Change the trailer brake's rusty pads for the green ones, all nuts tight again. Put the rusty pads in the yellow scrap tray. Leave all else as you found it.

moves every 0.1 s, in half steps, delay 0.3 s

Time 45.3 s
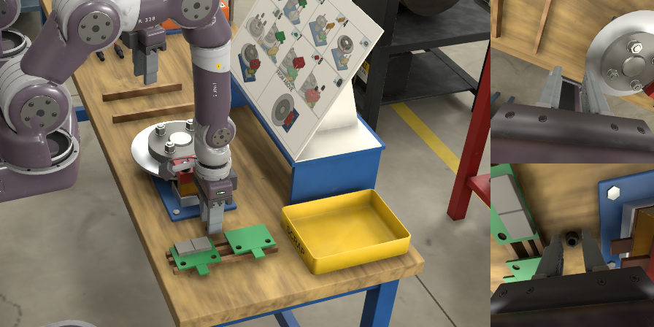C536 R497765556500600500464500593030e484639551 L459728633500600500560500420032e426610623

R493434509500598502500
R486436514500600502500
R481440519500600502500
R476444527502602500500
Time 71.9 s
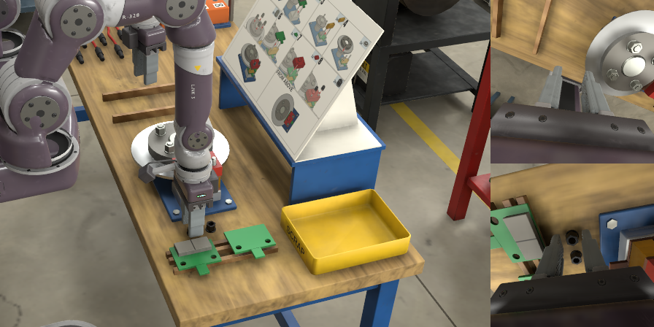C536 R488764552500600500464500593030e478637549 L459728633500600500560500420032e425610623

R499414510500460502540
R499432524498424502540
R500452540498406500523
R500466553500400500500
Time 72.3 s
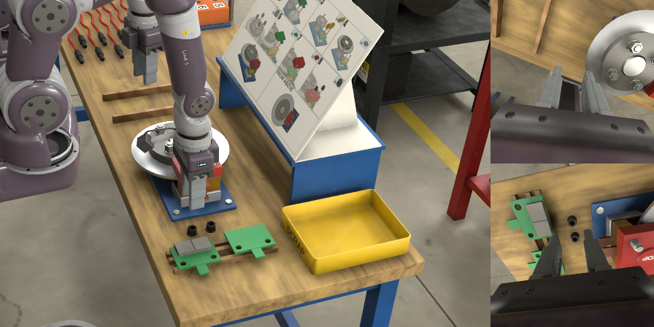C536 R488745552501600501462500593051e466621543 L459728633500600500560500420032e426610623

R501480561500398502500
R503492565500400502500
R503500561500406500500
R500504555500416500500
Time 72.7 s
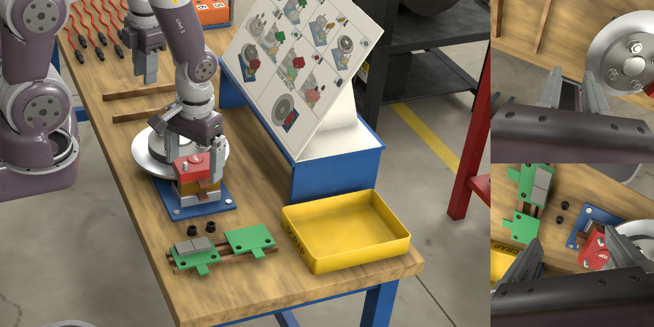C536 R489733561501600500413500550093e459615545 L459728633500600500560500420032e426610623

R500506540502440500500
R499504524502464500500
R499500510502482498500
hold
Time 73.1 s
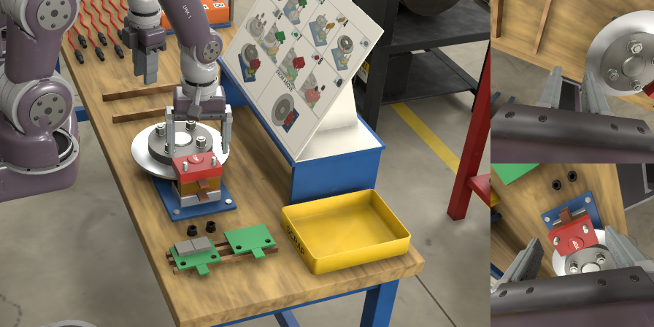C536 R490733574500600499402500480093e460617552 L459728633500600500560500420032e426610623

R498500500500500500500
R498500500
hold
R498500500
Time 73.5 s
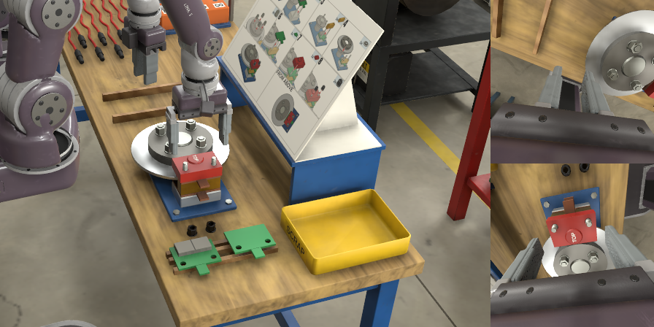C536 R490734577500600500407500463093e460618554 L459728633500600500560500420032e425610623

R498512498
R498528498
R500546500
R500558500
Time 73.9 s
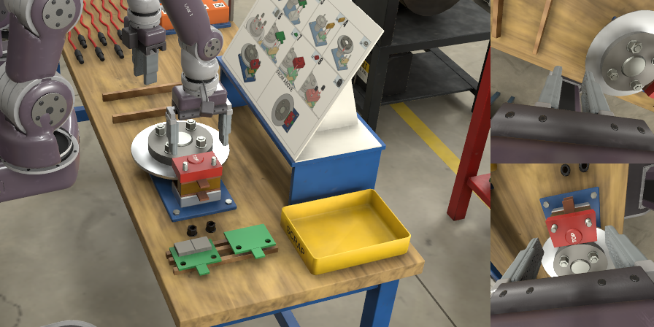C536 R490734577500600500407500464093e460618554 L459728633500600500560500420032e426610623

R498550500
R498534498
R498516498
R498504500
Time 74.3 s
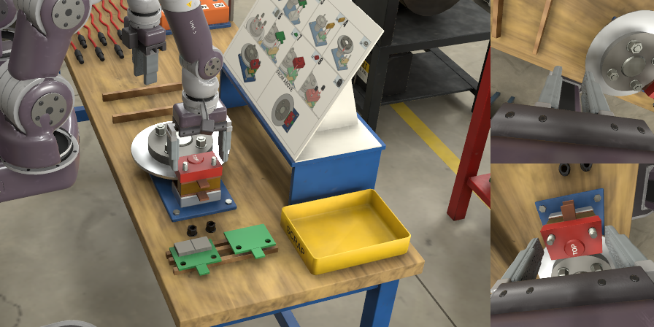C536 R490745577500600500407499464093e465624558 L459728633500600500560500420032e426610623

R498500500
hold
R498498498500500500460
R498498498500500500460
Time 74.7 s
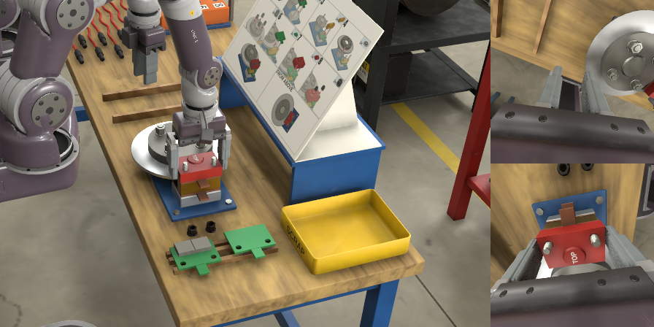C536 R490749577500600500407500464093e467628559 L459728633500600500560500420032e425610623

R498500500500500500490
R498500500500500500490
R498500500500500500490
hold
hold
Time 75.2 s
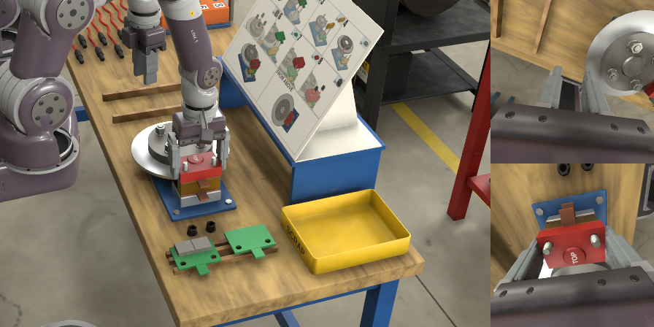C536 R490749577500600500407500464088e467628559 L459728633500600500560500420032e425610623

R498486500
R498470498
R498452500
R499440496
R505442479
R514454458
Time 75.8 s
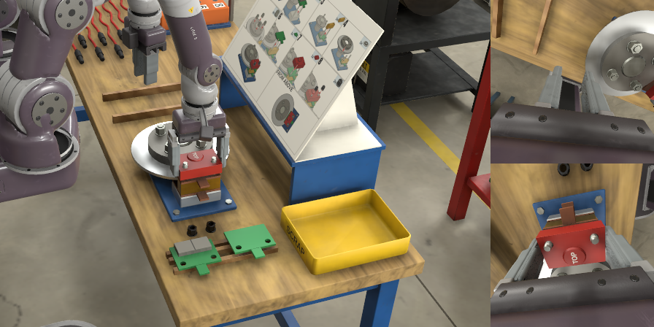C536 R490746577500600500407500464088e465626558 L459728633500600500560500420032e425610623

R526478431
R533500410
R536514402
R534520402
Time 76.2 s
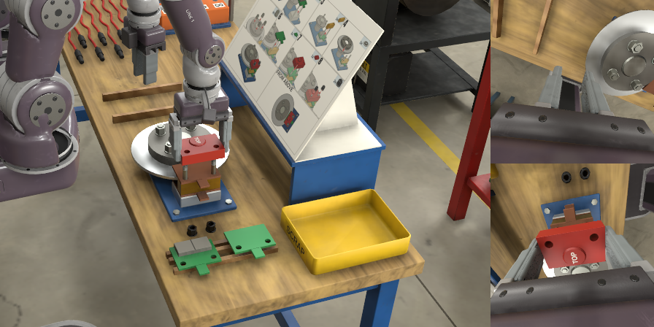C536 R491735573500600500407500464088e461618552 L459728633500600500560500420032e425610623

R534526402
R534530402
R534532404
R532536406
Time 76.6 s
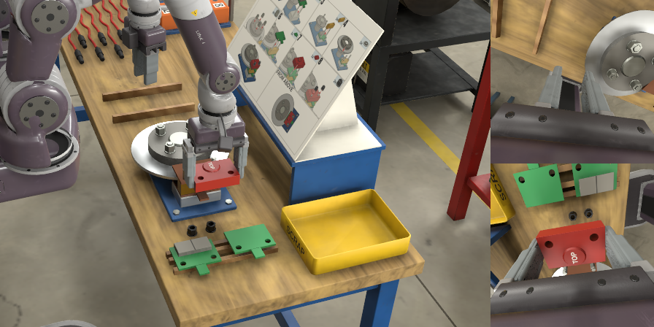C536 R499737553499600501407500464088e467619541 L459728633500600500560500420032e425610623

R532542408
R531548412
R524558429
R515566450
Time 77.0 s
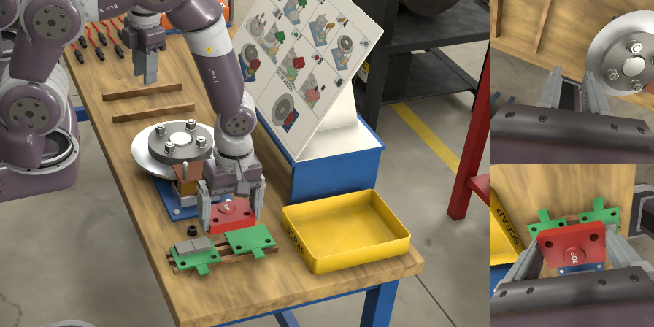C536 R506744534499600501407500464088e476625530 L459728633500600500560500420032e425610623

R508560473
R501546490
R498530500
R496520501
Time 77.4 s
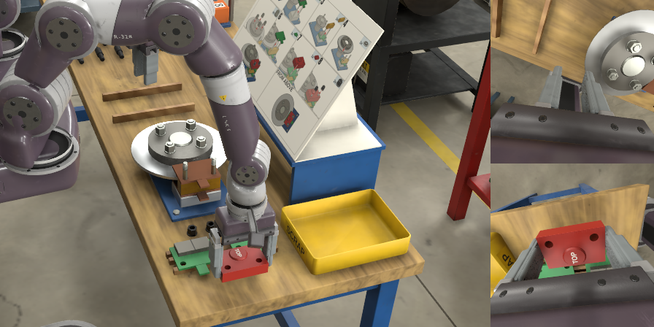C536 R512758516499600501407499464088e485637519 L459728633500600500560500420032e425610623

R498508502
R498504500500500500510
hold
hold
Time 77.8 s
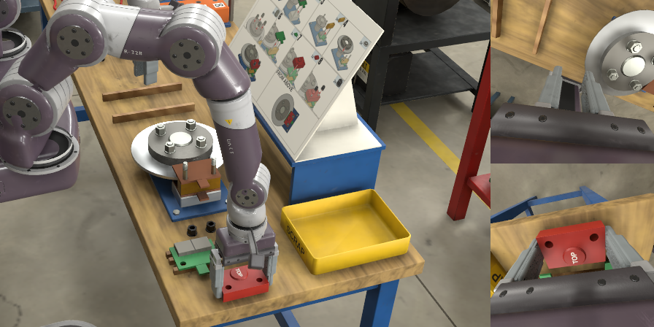C536 R513766515500600500407500464088e489644518 L459728633500600500560500420032e425610623

R498498502
hold
hold
hold
hold
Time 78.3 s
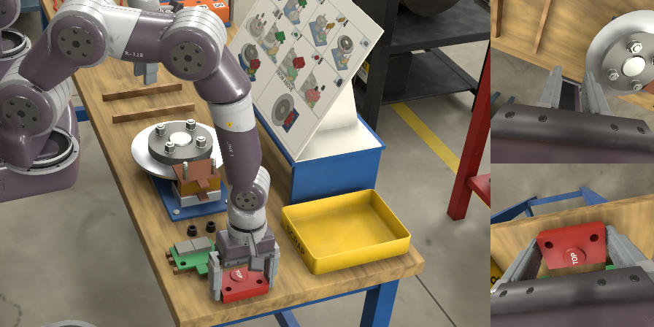C536 R513767515500600500407500464094e489644518 L459728633500600500560500420032e425610623

hold
R498498502
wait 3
R498486500
R498470502
R492448513502500500500
R488432527506500501500
R478434553510500503500
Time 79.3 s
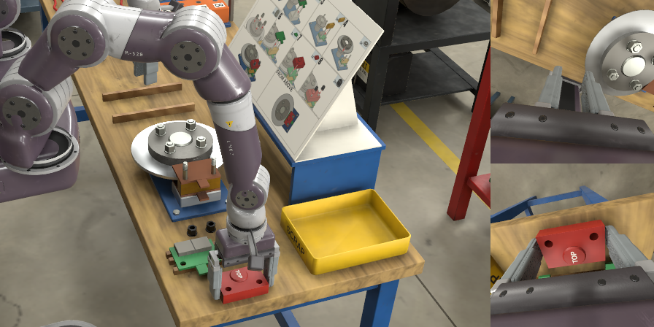C536 R513766515500600500407500464094e488643518 L459728633500600500560500420032e425610623

R468444578511500506500
R464456592513500506500
R464462596515500506500
R462466598515500506500
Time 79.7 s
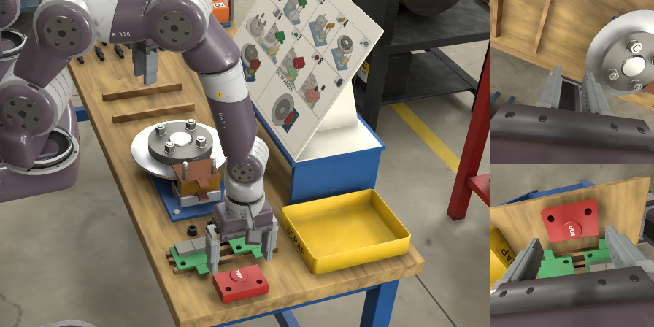C536 R510754521499600504407501464094e482633522 L459728633500600500560500420032e426610623

R461470599515500506500
R461472599517498507500
R462472598517498507500
R461472599515500506500
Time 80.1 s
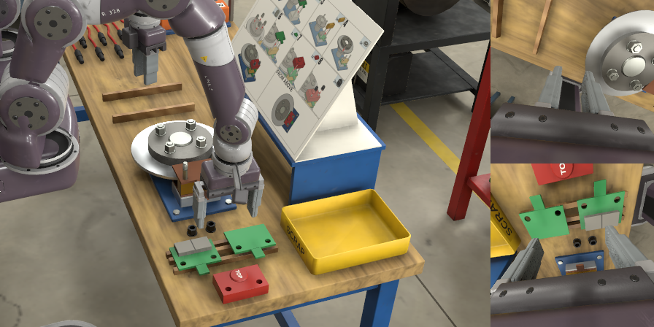C536 R503745542495599512407500464094e476625531 L459728633500600500560500420032e426610623

R459474599515500506500
R462476594515500506500
R468478580513500506500
R476484557512500504500
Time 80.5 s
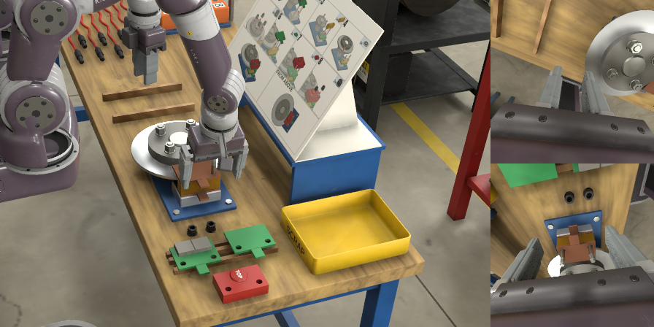C536 R495740563492597522407500464094e469622540 L459728633500600500560500420032e426610623

R485490536
R493494517
hold
R498498500502500502500
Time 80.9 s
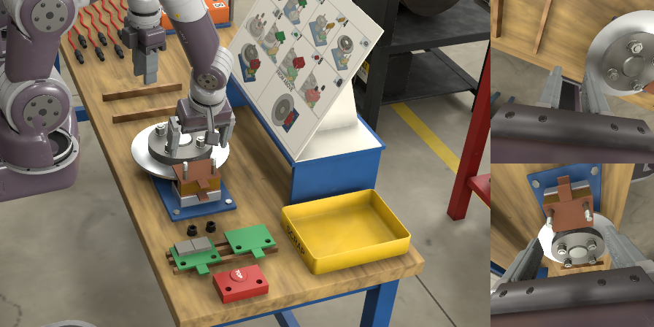C536 R488736580488595530407500464094e464621547 L459728633500600500560500420032e426610623

R498498500
hold
R498500500
R498508500
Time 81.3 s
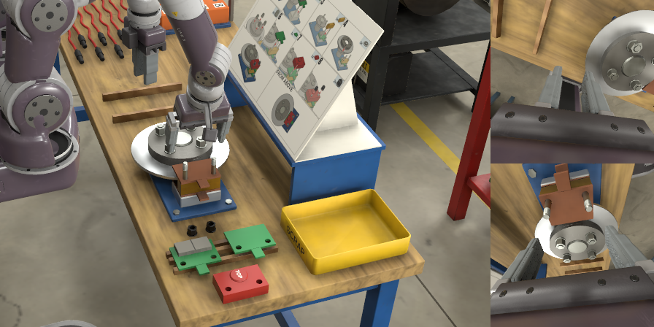C536 R488735582488594531407500464094e464621547 L459728633500600500560500420032e426610623

R498518498
R498536498
R498548498
R498552498
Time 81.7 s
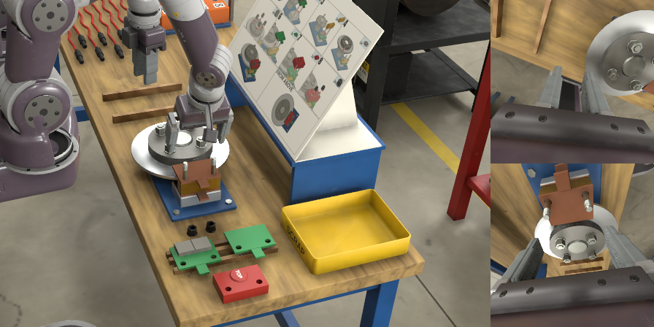C536 R488736583488594532407500464094e464622548 L459728633500600500560500420032e425610623

R498548498502500498500
R498536498
R498522500
R498510500
